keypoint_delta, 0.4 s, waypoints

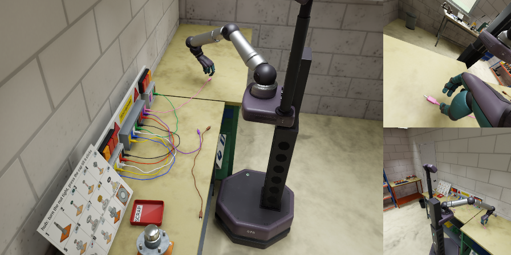R 115 1143 2035, 6 99 8, 82 0 -57, 22, tips 14 28 124, 24 66 125, 6 65 125, -10 40 66, -22 39 60. Base. Camera 2070, 0 62 78, 100 0 0

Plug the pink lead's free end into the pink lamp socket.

R509550513497499504504500498t500499500i501500500m500500500r500500500l500500500 B500500500
